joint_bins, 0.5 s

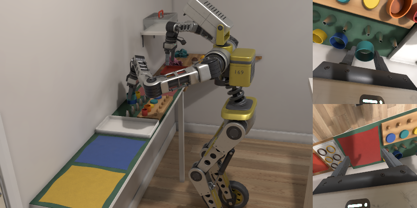R joints 105 39 -84 114 -78 98 -106, 388 -123 210, 9 1 -100, -3 100 1, 93. L joints 75 41 -72 100 67 -93 60, 511 184 93, 27 3 -96, -10 100 0, 52. Torso joints 385. Base. Camera -356 1864 856, 36 -84 -40, -93 -37 -4

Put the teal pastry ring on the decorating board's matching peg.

121 137 124 113 107 122 98 197 126 110 121 179 126 106 193 110 128 128 128 128
